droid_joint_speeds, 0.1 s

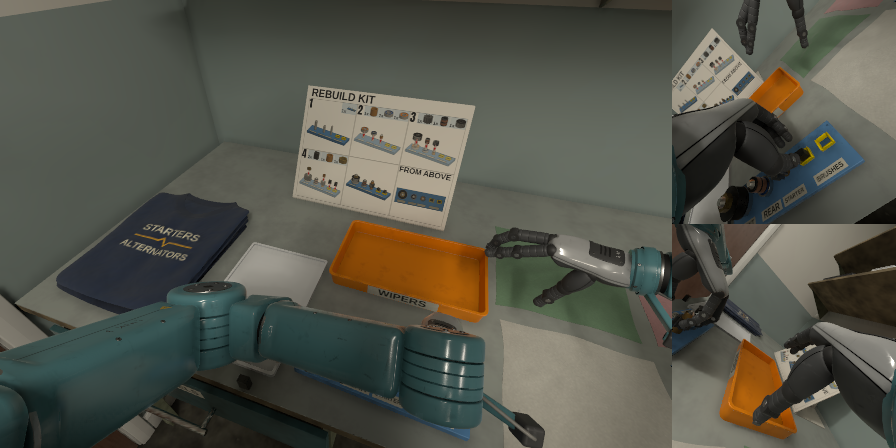R joints 109 34 -143 72 -143 -51 -127, 574 -133 139, 12 56 -82, 18 80 57, 96, tips 15 -12 123, 21 106 124, 4 106 125. L joints 58 8 -77 115 16 -109 83, 406 -31 77, 0 -1 -100, -100 0 0, 21, tips 15 -28 124, 21 -65 125, 4 -65 125. Torso joints 282. Base. Head 20 41. Camera 157 29 545, 71 26 -66, 34 -94 0

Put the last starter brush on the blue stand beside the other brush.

[0.03, 0.00, 0.00, 0.03, 0.00, 0.01, 0.01, 0.00, 0.000, 0.000, 0.000, 0.000, 0.000, 0.000, 0.000, 0.000, 0.000, 0.52, 0.40, -0.06, 0.45, 0.66, -0.07, 0.34, 0.78, 0.000, 0.000, 0.000, 0.000, 0.000, 0.000, 0.000, 0.000, 0.000, -0.009, 0.000, 0.000, 0.00, 0.00, 0.00]
